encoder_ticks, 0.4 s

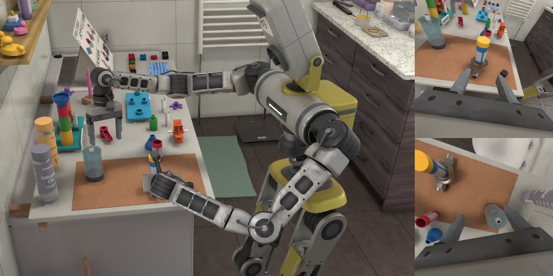R joints 69 40 -44 64 -111 104 -91, 562 -324 170, 6 19 -98, 96 27 11, 87. L joints 47 10 -46 78 -89 75 -63, 442 -97 124, -22 -84 -50, -96 27 -2, 57. Torso joints 459. Base. Camera 809 1097 1015, -34 -79 -51, -92 39 2
2831,2500,1553,2773,790,3230,1007,87,2578,2162,1525,2935,1041,2902,1331,57,459,0,0,2048

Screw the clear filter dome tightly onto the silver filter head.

2960,2368,1423,2452,689,3177,627,87,2632,2033,1466,2640,1032,2914,1146,53,459,0,0,2048
